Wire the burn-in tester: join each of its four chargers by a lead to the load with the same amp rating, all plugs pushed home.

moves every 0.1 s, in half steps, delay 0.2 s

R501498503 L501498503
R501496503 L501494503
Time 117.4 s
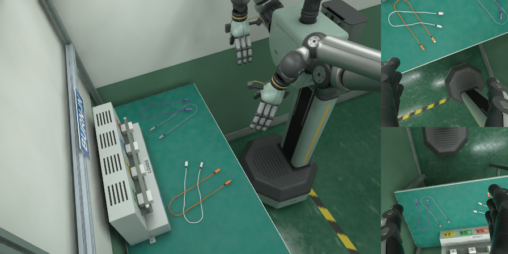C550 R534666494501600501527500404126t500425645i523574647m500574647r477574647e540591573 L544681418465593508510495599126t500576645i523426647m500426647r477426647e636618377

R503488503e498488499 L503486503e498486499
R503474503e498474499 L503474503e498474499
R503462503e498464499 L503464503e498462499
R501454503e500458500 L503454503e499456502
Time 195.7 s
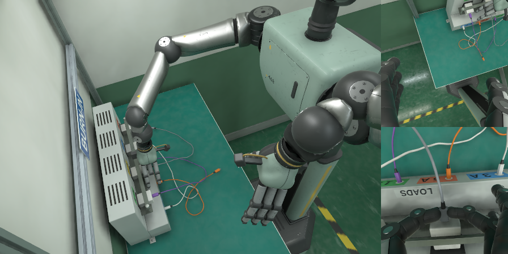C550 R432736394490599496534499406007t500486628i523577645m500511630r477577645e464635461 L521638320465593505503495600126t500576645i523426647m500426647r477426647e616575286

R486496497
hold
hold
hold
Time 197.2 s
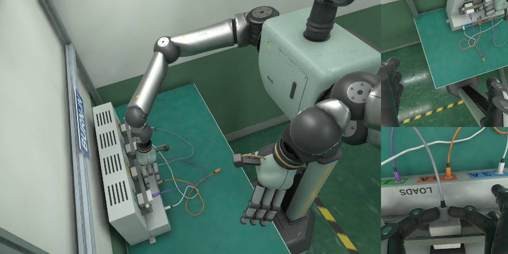C550 R432736393490599495534499406010t500484628i523577645m500512631r477577645e464635461 L521638320465593505503495600126t500576645i523426647m500426647r477426647e616575286

R527436514492502512500t500495500i500517491m500506500r500514492
R532416518486506523500t500498500r500514492
R532406536483508530500i500512491r500512492e506458591
R528414560482510532500i500508493r500510493
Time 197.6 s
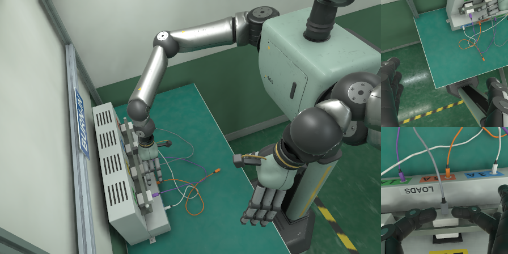C550 R435728395486599493534498406021t500479629i523588640m500518630r477587640e464632468 L521639320465593506503495600126t500576645i523426647m500426647r477426647e617575286

R511458589488510521500i500507494r500508494
R491502611497510509500
R479532622502510501500r500502498
R476536619502510501500i500501499e543508589
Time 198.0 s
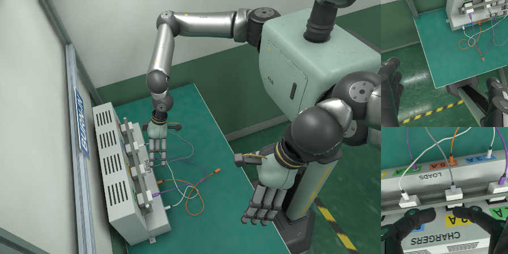C550 R440711407466592483528493404022t500479628i523600631m500519630r477600631e467625490 L521638320465593506503495600126t500576645i523426647m500426647r477426647e617576286

R479536622502510501500r500502498
R479534620502510501500r500503497
R481536621502510501500
R480534618500510500500
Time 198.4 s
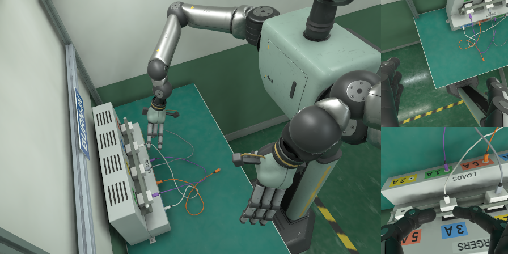C550 R434719433464592487520495402022t500479628i523602629m500519630r477600631e477627511 L520638320465593505503495600126t500576645i523426647m500426647r477426647e616575286

R480534618500510500500
R478538619499510502500
R478550611499510502500e542504538
R480564599500508500500e524504521
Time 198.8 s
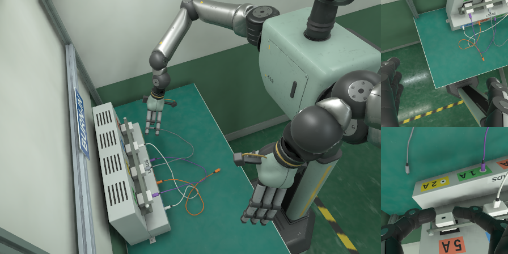C550 R429727459463592491513495401022t500479628i523602629m500519630r477600631e489629526 L521638321465593505503495600126t500576645i523426647m500426647r477426647e617575286

R485586573499504497500
R490606547498502495500
R495614521498500493500
R498608506499500496500
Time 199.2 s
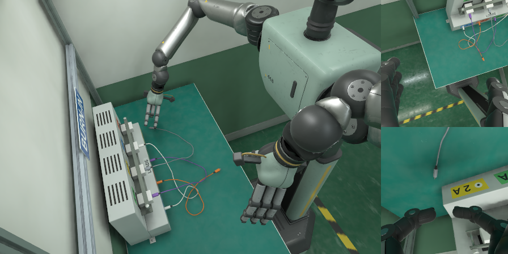C550 R424741480463593492507495400022t500479628i523602629m500519630r477600631e495631531 L521638321465593505503495600126t500576645i523426647m500426647r477426647e616575286

R499584497
R499556496500500500500
R499524496
hold
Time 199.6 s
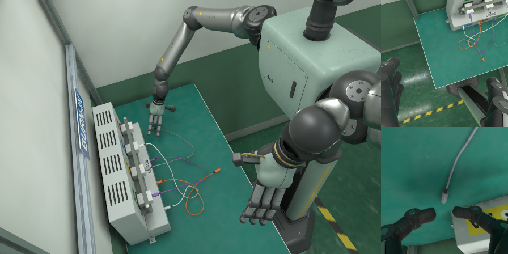C550 R423764483467594492507494400022t500479628i523602629m500519630r477600631e489641524 L520638321465593505503495600126t500576645i523426647m500426647r477426647e616575286

hold
R502498501
hold
hold
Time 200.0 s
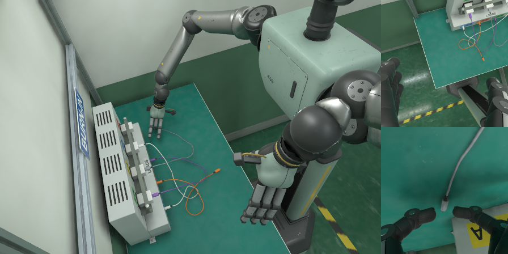C550 R423768483467594492507494400022t500479628i523602629m500519630r477600631e488644522 L521638321465593505503495600126t500576645i523426647m500426647r477426647e616575286

R501498498
hold
R503498499
R503498499
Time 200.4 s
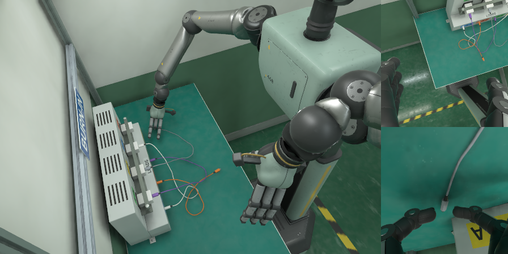C550 R423768482467594492507494400022t500479628i523602629m500519630r477600631e488644522 L521638321465593505503495600126t500576645i523426647m500426647r477426647e616575286

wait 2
R494518498500496500500e487506483
R487536494500494500500t500502500m500498500r500502498
R487536494500494500500t500505500m500495500
R492526497
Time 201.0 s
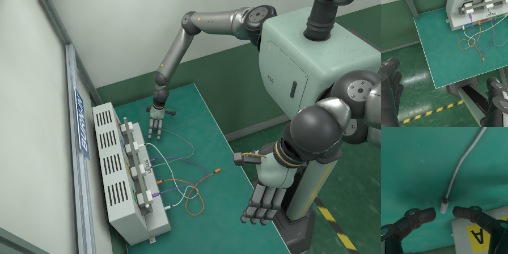C550 R422770482467594491509494401022t500479628i523602629m500519630r477600631e487644521 L521638321465593505503495600126t500576645i523426647m500426647r477426647e616575286

R498512499m500495500
R501504496t500502501m500495500r500503497
R501504496500500500500m500495500
Rt500502501m500495500
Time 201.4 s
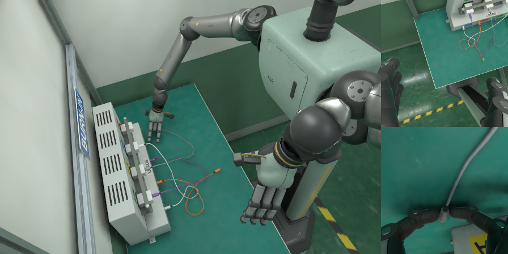C550 R420775482467594491511494401013t500483627i523602629m500514631r477599632e485648516 L521638321465593505503495600126t500576645i523426647m500426647r477426647e616575286

Rt500500501m500501500
Rt500504498i500498502m500491494r500502498
Rt500511494i500495505m500482487r500499501
Rt500515491i500494505m500475481r500496503
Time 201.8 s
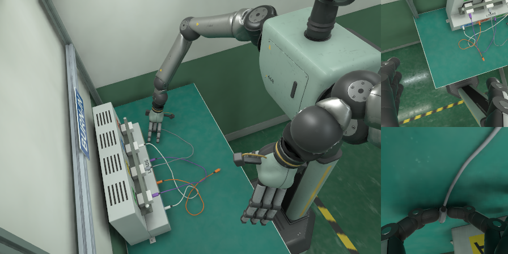C550 R420775482467594491510495401009t500484628i523602629m500511631r477599632e485648516 L521638321465593505503495600126t500576645i523426647m500426647r477426647e616575286

Ri500494505m500478485r500494504
Rt500516491i500494505m500477485r500494504
R503500499t500517490i500494505r500493504
R504488499i500494505r500493504
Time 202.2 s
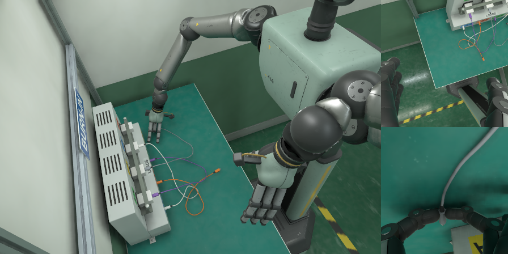C550 R420775481467594491511494401006t500485627i523601631m500508629r477594636e485648516 L521638321465593505503495600126t500576645i523426647m500426647r477426647e616575286

R508470501498500499500i500494505m500477483r500493504
R519448507484494499500i500494505r500493504
R533432507470486496500t500513491i500493505m500480486r500493504
R544420496457482489500t500510494i500493505m500485491r500493504
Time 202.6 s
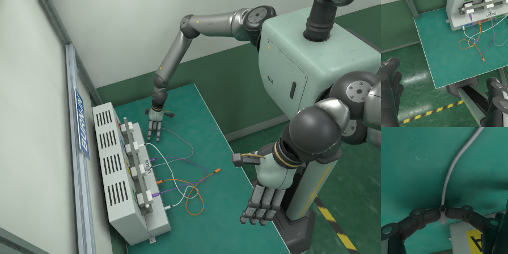C550 R421771481468594488511492401005t500486628i523595635m500508630r477586641e486646518 L520638320465593505503495600126t500576645i523426647m500426647r477426647e616575286

R541416474450480485500t500511493m500483489r500494503
R528432444449478482500t500513491m500481486
R514456416449478482500t500515490i500499500m500479484
R498496404455482482500t500516489m500476482
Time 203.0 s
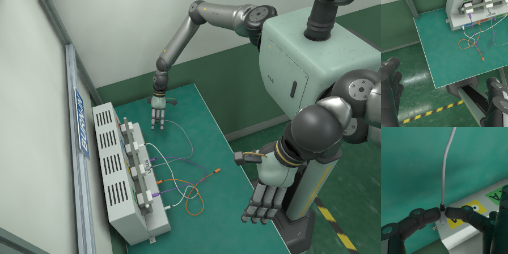C550 R429755478479587456521460411005t500485628i523589640m500508630r477579645e495638531 L521638321465593505503495600126t500576645i523426647m500426647r477426647e617575286

R491530410465486486500i500501499
R488556437480492491500t500517489i500496502m500476483
R486566468t500514492i500493504m500481488r500498501
R480546485t500513493i500494503m500482490
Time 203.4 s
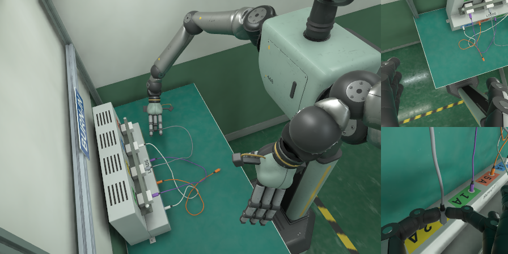C550 R429756458496572431525434429005t500486628i523588640m500508630r477577645e489645523 L520638320465593505503495600126t500576645i523426647m500426647r477426647e616575286

R474520489t500512493i500495502m500483490
R483504494t500510494i500497501m500485492r500499500
Rt500509494i500497501m500487492r500500499
Ri500497501r500501499
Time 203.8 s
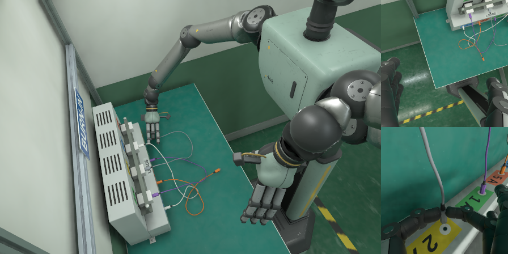C550 R424765454496571430525433430005t500486629i523580644m500509631r477576646e485655512 L521638321465593505503495600126t500576645i523426647m500426647r477426647e617575286

Rr500502499
R500498500
R496496501501492498500
R494496500501486496500
R489496496501488498500
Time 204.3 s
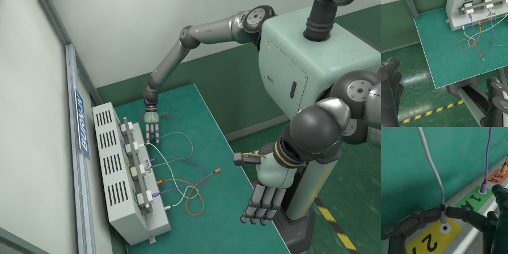C550 R424765454496571430525433430005t500486629i523577645m500509631r477577645e484655511 L521638321465593505503495600126t500576645i523426647m500426647r477426647e617575286

R491496497
R496496499
R502498501
hold
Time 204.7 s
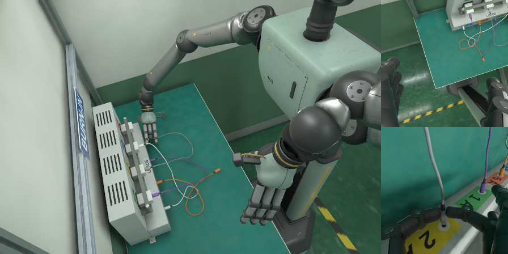C550 R421764454503572430529433432005t500486629i523577645m500509631r477577645e481656505 L521638320465593505503495600126t500576645i523426647m500426647r477426647e616575286

hold
R498498499503500499500
R496498499
R494498498501500498500
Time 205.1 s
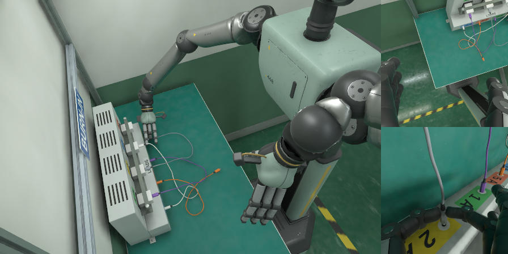C550 R421764454503572430529433432005t500486629i523577645m500509631r477577645e481656505 L521638321465593505503495600126t500576645i523426647m500426647r477426647e617575286

R492496497
R493496495t500510493m500486492r500501500
R491496497t500512492i500501500m500483490
R489496496t500513491m500481488
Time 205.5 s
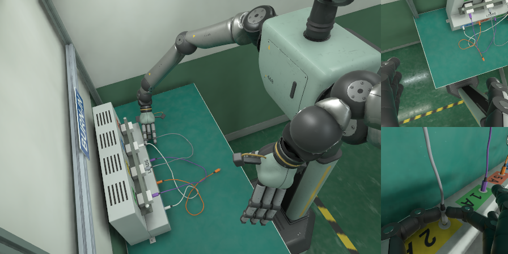C550 R420764454504572431528433431005t500486629i523577645m500509631r477577645e480656502 L521638321465593505503495600126t500576645i523426647m500426647r477426647e617575286

R489494494t500515489m500478485
R489494494t500516488m500476482
R487494494t500518487i500499500m500474480
R487492494
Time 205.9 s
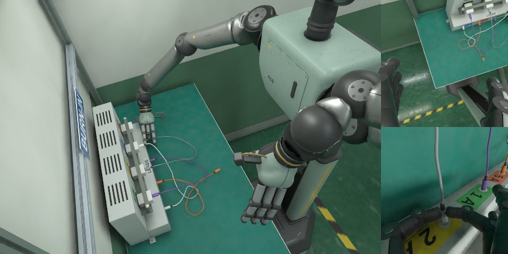C550 R419764454504573431528433431005t500486628i523578645m500509631r477578645e479657501 L521638321465593505503495600126t500576645i523426647m500426647r477426647e616575286

R487492494t500517487
R486492493
R484492492
hold
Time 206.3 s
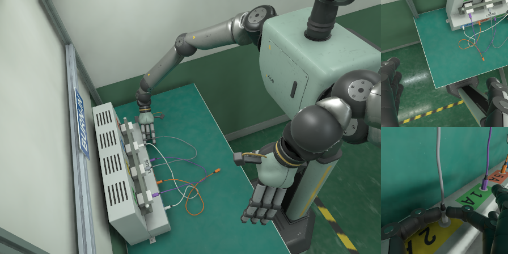C550 R419764453504573431527433431004t500487628i523577645m500509631r477578645e479657500 L521638321465593505503495600126t500576645i523426647m500426647r477426647e616575286

R487492494
R489492496
hold
hold
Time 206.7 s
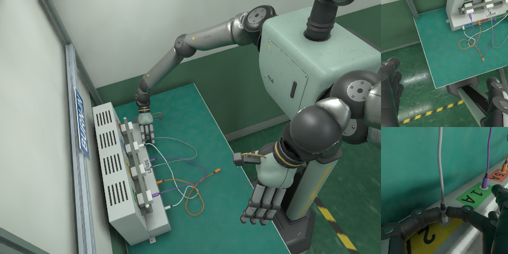C550 R418764453504573431527433431004t500487628i523577645m500509631r477578645e478657499 L521638321465593505503495600126t500576645i523426647m500426647r477426647e616575286

hold
R494496498t500513491m500479486
R500498500t500505497m500492496
Rt500499500m500499500
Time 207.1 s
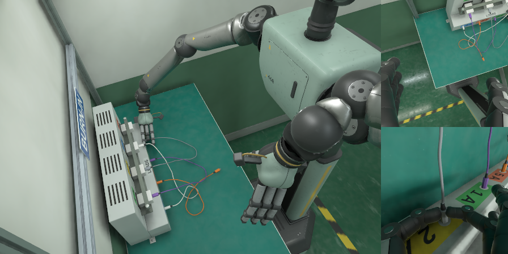C550 R418764453504573431527433431004t500487628i523577645m500509631r477578645e478658499 L521638321465593505503495600126t500576645i523426647m500426647r477426647e616575286

Rm500501500
Rt500499500
R502496501t500499500
R509484512t500496500m500502500
